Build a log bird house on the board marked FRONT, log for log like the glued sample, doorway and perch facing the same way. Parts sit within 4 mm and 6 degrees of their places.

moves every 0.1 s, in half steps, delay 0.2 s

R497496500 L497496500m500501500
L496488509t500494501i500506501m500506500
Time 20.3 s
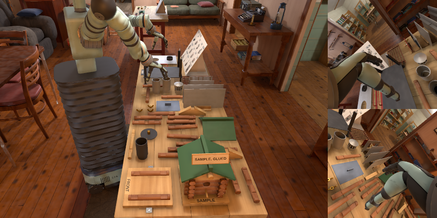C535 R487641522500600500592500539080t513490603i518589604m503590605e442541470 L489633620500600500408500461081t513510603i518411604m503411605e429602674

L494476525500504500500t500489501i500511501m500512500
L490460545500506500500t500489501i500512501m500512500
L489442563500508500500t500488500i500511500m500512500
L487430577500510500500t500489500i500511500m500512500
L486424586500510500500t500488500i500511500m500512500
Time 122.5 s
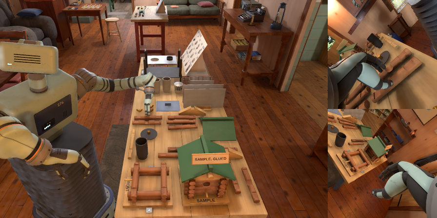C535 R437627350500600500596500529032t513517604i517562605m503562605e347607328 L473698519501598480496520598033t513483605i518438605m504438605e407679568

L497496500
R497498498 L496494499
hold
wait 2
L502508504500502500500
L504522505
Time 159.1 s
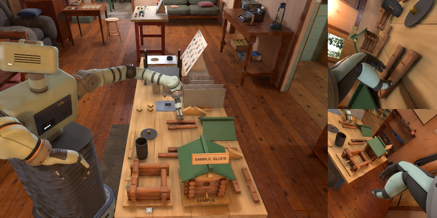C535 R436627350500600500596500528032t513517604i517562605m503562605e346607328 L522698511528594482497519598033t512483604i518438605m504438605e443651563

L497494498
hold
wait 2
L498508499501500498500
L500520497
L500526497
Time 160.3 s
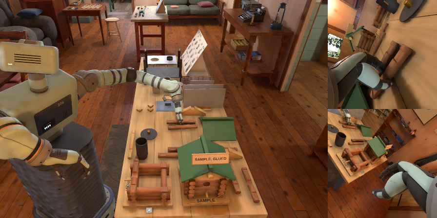C535 R437627350500600500596500528032t513517604i517562605m503562605e346607328 L522706510528594483497519598033t512483604i518438605m504438605e443656561

hold
L497498500t501495500i500505500m500505500
hold
Li500505500m500505500
Lt500496500i500505500m500505500
Lt500499500i500501500m500501500
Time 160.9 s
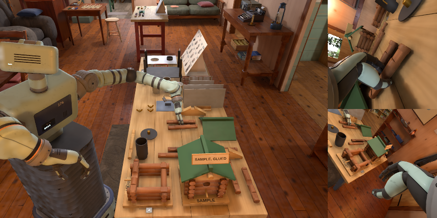C535 R436627350500600500596500528032t513517604i517562605m503562605e346607328 L522706510528594483497519598025t513480604i518442605m504442605e443656561

Lt501495499i500503499m500502499
L497498500t501490497i500505498m500503498
Lt501489497i500506498
Li500507499m500504499
hold
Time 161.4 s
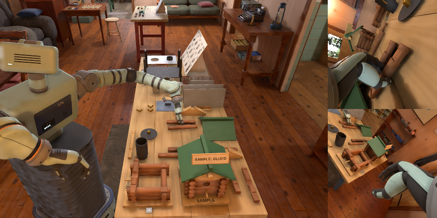C535 R436627350500600500596500528032t513517604i517562605m503562605e346607328 L522706510528594483497519598021t513477604i518444605m504444605e443656561

hold
Li499507498
L498484496500498500500
L495464489500496500500
L490446469501486498500e498456513
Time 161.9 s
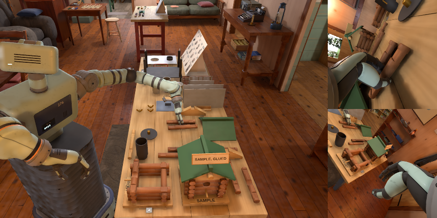C535 R436627350500600500596500528032t513517604i517562605m503562605e346607328 L522706510528594483497519598020t513477604i518445605m504444605e443656561

L483440434500474500500e503432512
L476440409500464500500t501489498e513416502
L475446401500460500500t501487497i500508498m500504499e525414486
Re503502500 L475448401500462500500t501485496i500509497m500505498e529436476
L474450403499464502500
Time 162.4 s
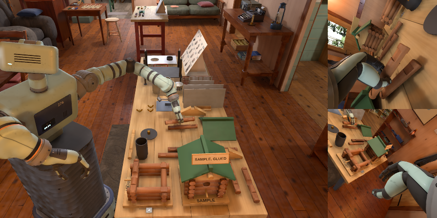C535 R436627350500600500596500528032t513517604i517562605m503562605e346607328 L519693494531595491475517595020t513477604i517445605m504444605e444641564

L475452404497462500500t501486496
L477450398498458499500
L477448391498454499500
L475446384498452499500
L473448383500452500500
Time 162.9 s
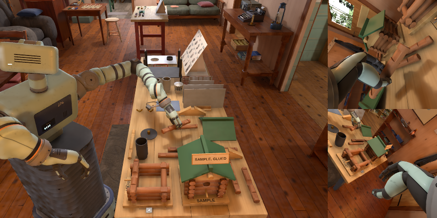C535 R436627350500600500596500528032t513517604i517562605m503562605e347607328 L512679464531595504438517577020t513477604i518445605m503445605e458642550

L473452383502454501500
L473454380502454501500
L470456380500452500500
L470458380500452500500
L472462381502452501500
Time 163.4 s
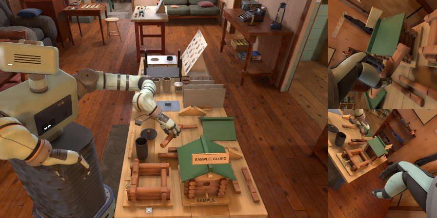C535 R437627350500600500596500528032t513517604i517562605m503562605e346607328 L506668436526595516413517546020t513477604i518445605m503445605e472647518

L472470381502452501500
L473508393502458501500
L477552412502464501500
L485582445499476502500
L490592476499488502500
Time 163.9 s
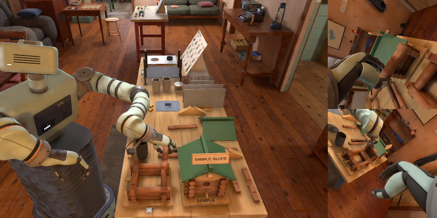C535 R436627349500600500596500528032t513517604i517562605m503562605e346607328 L499664404517595527401516506020t513477604i518445605m503445605e468638472

L496580495
L496558502
L497532505i500508498m500504499
Lt500490497i500506498m500503499
hold
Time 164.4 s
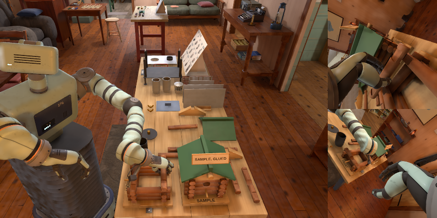C535 R436627350500600500596500528032t513517604i517562605m503562605e346607328 L498684399514595528401515497020t513477604i518445605m503445605e461646461

hold
hold
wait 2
L498498506
L497498508
hold
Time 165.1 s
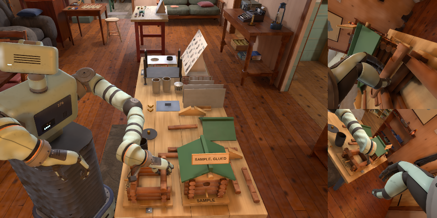C535 R436627349500600500596500528032t513517604i517562605m503562605e346607328 L498685399514595528401515497020t512478604i518445605m503444605e461647461

hold
hold
L499498502501498498500
L499502502503498495500
L497504500505498493500
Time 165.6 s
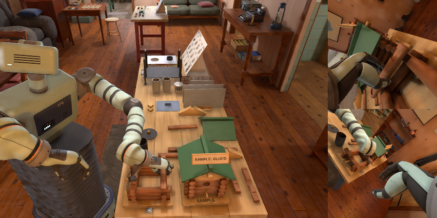C535 R436627349500600500596500528032t513517604i517562605m503562605e346607328 L498685399514595528401515497020t512478604i518445605m503444605e461647461

L497506500503498495500
L498508503502498497500
L498512503
L498510503501500498500
L498504503
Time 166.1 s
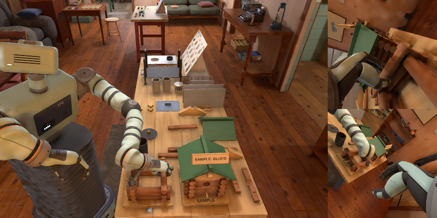C535 R436627349500600500596500528032t513517604i517562605m503562605e346607328 L498688399517593532402519495020t512478604i518445605m503444605e459648459

L498500503
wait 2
Lt501495499i500503500m500502500
L498496503t500501500i500501500m500501500
Li500499500m500499500
L499496504t500502500i500498500m500498500
L499488504t500502500i500497500m500497500
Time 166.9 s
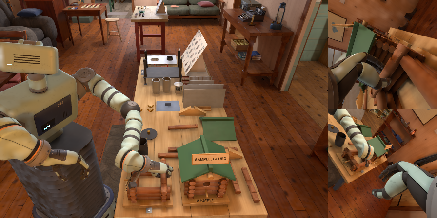C535 R436627349500600500596500528032t513517604i517562605m503562605e346607328 L498689398518593532402520496022t512479604i518444605m503444605e459649458

L498476503t500503500i500497500m500497500
L498462503t500503500i500497500m500497500
L498446506m500497500
L500420514500504500500i500498500e516460512
L502400528499510502500t501501500i500498500
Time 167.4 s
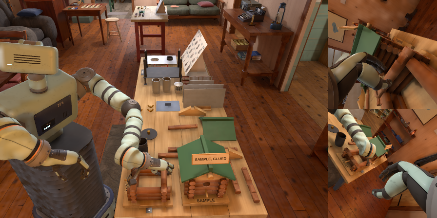C535 R436627349500600500596500528032t513517604i517562605m503562605e346607328 L498684399517593532402520496029t512482604i518441605m503440605e459647459

L511410560498524506500
L521434591497536510500
L528468613496544512500
L529498621497550515500
L529516624497552515500
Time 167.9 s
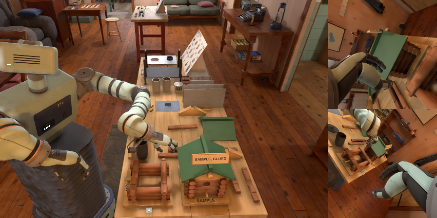C535 R436627349500600500596500528032t513517604i517562605m503562605e346607328 L502663413519595526403515517032t513483604i518438605m503438605e470639475

L531522623497550515500
L531528623497550515500
L530532620498552513500
L531538618496550512500e451522624
L530544617495548514500e447520605
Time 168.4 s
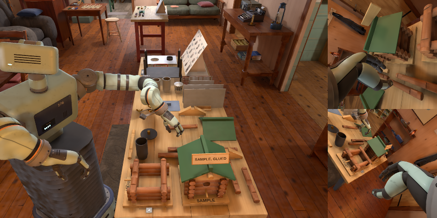C535 R436627350500600500596500528032t513517604i517562605m503562605e346607328 L510669445516598514420505560032t513483604i518438605m503438605e471647520

L529550614496548512500
L530552610496548512500
L528554609496546512500
L528556606497546510500
L525554596497542510500e495532494
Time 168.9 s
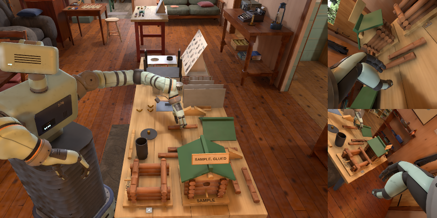C535 R436627350500600500596500528032t513517604i517562605m503562605e346607328 L518683476508600504455500589032t513483604i518438605m503438605e458651547

L519548580499536509500
L513540558501528506500
L506530536502518504500
L501514516502508501500
hold
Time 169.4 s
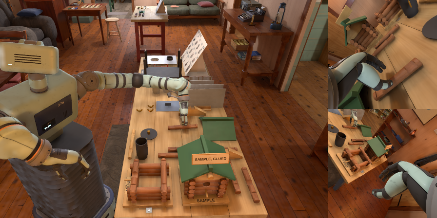C535 R437627350500600500596500528032t513517604i517562605m503562605e346607328 L524697497501600499486501599032t513483604i518438605m503438605e455658548

hold
hold
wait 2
L498498499
L498496496
hold
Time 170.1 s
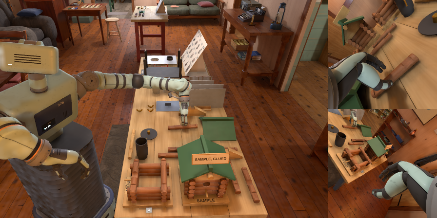C535 R436627350500600500596500528032t513517604i517562605m503562605e346607328 L524698498501600499488501599032t513483604i518438605m503438605e456658547

hold
hold
L497510500502502501500
L497522500
L497526500499502502500
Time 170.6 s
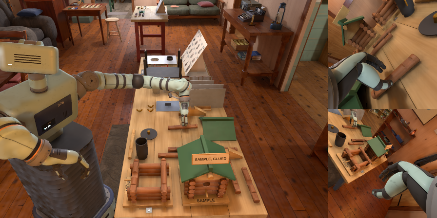C535 R436627350500600500596500528032t513517604i517562605m503562605e346607328 L524698498500600500489500599032t513483604i518438605m503438605e456658547

L497526500
L497522500
L497512500
L497504500
hold
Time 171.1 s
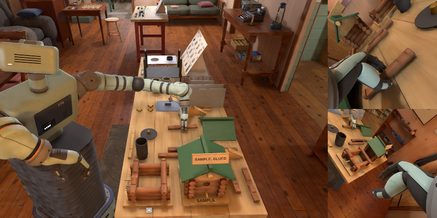C535 R436627350500600500596500528032t513517604i517562605m503562605e346607328 L524706498499600499490501599032t513483604i518438605m503438605e456662545

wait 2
Lt500495500i500504500m500505500
hold
L499498502i500504500m500505500
Lt500497500i500504500m500504500
Lt500497500i500504500
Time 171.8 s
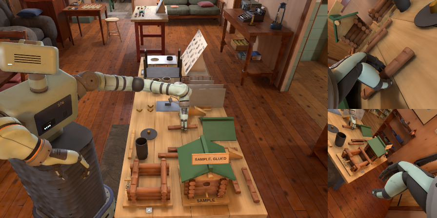C535 R436627350500600500596500528032t513517604i517562605m503562605e346607328 L524706498499600500490500599026t513480604i518441605m503441605e456662545

L497492498t500497499i500502499m500502499
L493476490t501490497i499505498m500503498
L486456478t501485496i499508498m500505498
L474438454501502498500
L462428429i500509498
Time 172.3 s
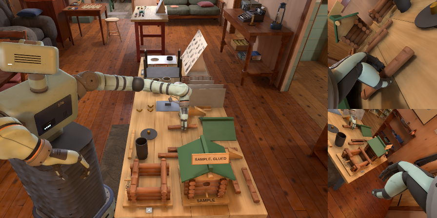C535 R437627350500600500596500528032t513517604i517562605m503562605e346607328 L524705497499600500490500599021t513478604i518444605m503444605e456662545

L456424414500502500500t501486496i500510497m501506498
L453424407
L450424405499502502500
L449426402499504502500
L449432400
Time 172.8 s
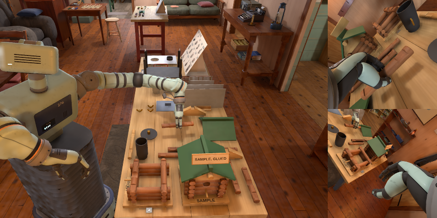C535 R436627350500600500596500528032t513517604i517562605m503562605e346607328 L515687478500600501491499600019t513476604i518445605m504445605e458655545

L448440397500502500500
L445448394500504500500
L443454391
L444464389499504502500
L442476388e526502408
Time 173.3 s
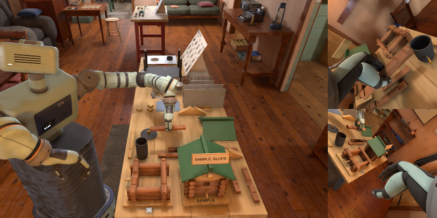C535 R436627350500600500596500528032t513517604i517562605m503562605e346607328 L501670450500600502494498600019t513476604i518445605m504445605e467648533

L442494388498502499500e519512405
L445514394498502499500e509518408
L460546422e499536433
L473570451498502499500
L486568478
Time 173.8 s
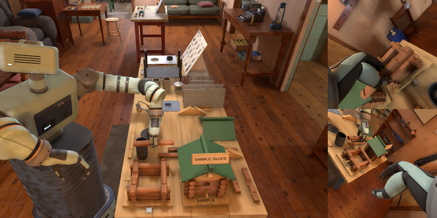C535 R436627349500600500596500528032t513517604i517562605m503562605e346607328 L485668418500600502496498600019t513476604i518445605m504445605e473650506

L496550495
L499526502
L498506503
hold
hold
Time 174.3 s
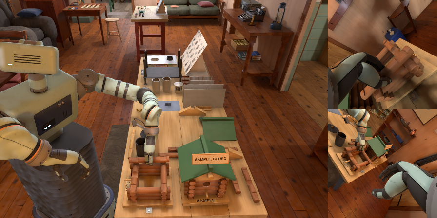C535 R436627350500600500596500528032t513517604i517562605m503562605e346607328 L483682413500600502497498600019t513476604i518445605m504445605e471658505

hold
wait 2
L499498504
hold
L499496502
hold
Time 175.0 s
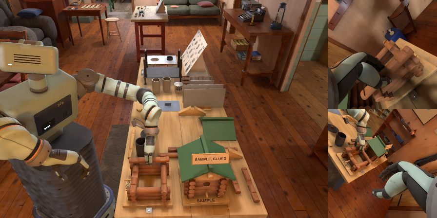C535 R436627350500600500596500528032t513517604i517562605m503562605e346607328 L483682414500600502497498600019t513476604i518445605m504445605e471658505

hold
L499502502497502500500
L499508504494504501500
L499512504
L498514503497502500500
L499512502
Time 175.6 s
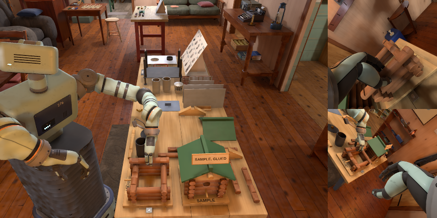C535 R436627349500600500596500528032t513517604i517562605m503562605e346607328 L483684414500600500499500600019t513476604i518445605m504445605e470659506

L499508502
hold
hold
Lt500489497i500507498m500504499
L499496502t500496499i500502499m500502499
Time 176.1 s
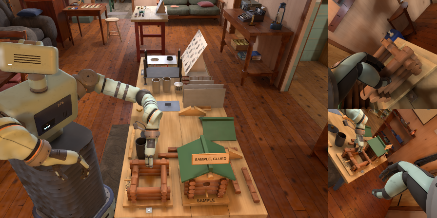C535 R436627350500600500596500528032t513517604i517562605m503562605e346607328 L483687414499600499499501600019t513476604i518445605m504445605e469662506

Lt500501500i500499500m500499500
L499496502t500501500i500499500m500499500
L499488502t500502500i500498500m500498500
L498478503t500502500i500498500m500497500
L498468506t500504500i500496500m500496500
L500458510500496500500t500503500
L501440526500492500500t500503500m500497500
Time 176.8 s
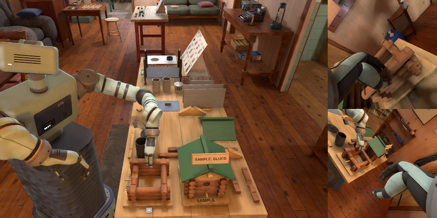C535 R436627350500600500596500528032t513517604i517562605m503562605e346607328 L483684414499600499499501600025t513479604i518442605m504442605e470660506

L501422540500488500500
L501410550502484501500i500499500
L502404556502482501500t500501500
L501402557502480501500
L502406556502482501500e499440536
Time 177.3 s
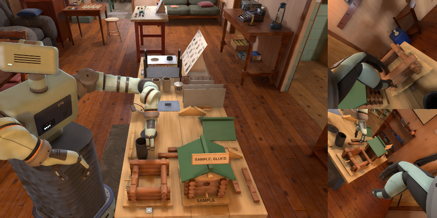C535 R436627350500600500596500528032t513517604i517562605m503562605e346607328 L483665423500600499489501599031t513482604i518439605m504438605e472649513

L502416548502484501500e496450529
L503426541500486500500
L501444533500490500500
L499462522502494501500
L499480512
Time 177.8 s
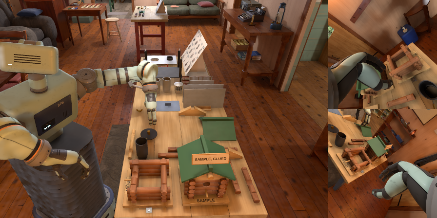C535 R436627350500600500596500528032t513517604i517562605m503562605e346607328 L484642436500600499473500596032t513483604i518438605m504438605e471631524

L499492504500498500500
hold
hold
hold
B500497503
B500493508
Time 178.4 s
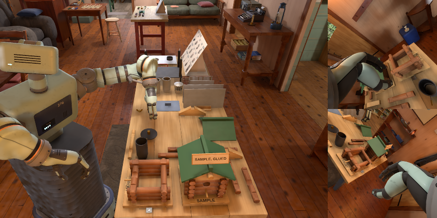C535 R436627350500600500596500528032t513517604i517562605m503562605e346607328 L484640438499600500471500596032t513483604i518438605m504438605e471629525

B501488515
B502483521
B502478526
L497498498 B502473532
B503468538
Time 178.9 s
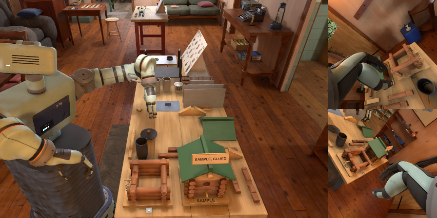C535 R439627349500600500595500533032t513517604i517562605m503562605e350607323 L483640440499600500467500594032t513483604i518438605m504438605e466629526

B504464543
B504460549
B505456554
B506452558
B506448562
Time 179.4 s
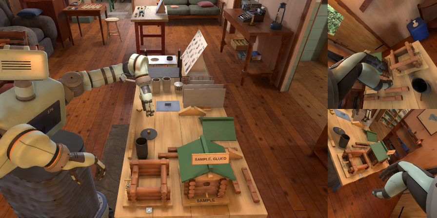C535 R450627347500600500588500548032t513517604i517562605m503562605e370607305 L478640444500600500451500587032t513483604i518438605m504438605e444629526

B507445566
B507442570
B508440573
B508437576
B509435578
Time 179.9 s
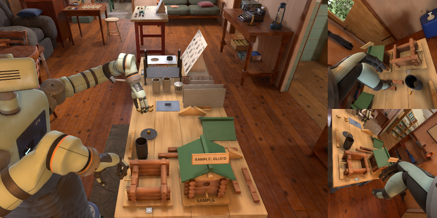C535 R465627347500600500575500567032t513517604i517562605m503562605e393607290 L471640448500600500433500574032t513483604i518438605m504438605e422629521

B509433581
B509432582
B510432583
B510431584
B510430585
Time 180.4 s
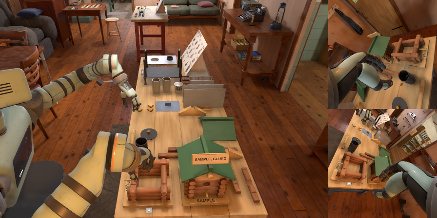C535 R484627353500600500551500586032t513517604i517562605m503562605e433607276 L460640450500600500414500551032t513483604i518438605m504438605e391629506

B510430584
B510431583
B509432583
B509434581
B509435579
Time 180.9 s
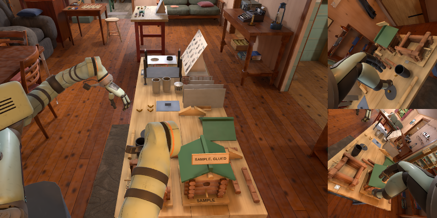C535 R502627365500600500521500598032t513517604i517562605m503562605e478607276 L448640450500600500402500521032t513483604i518438605m504438605e366629480

B509436577
B508439574
B508441571
B507444568
B506448564
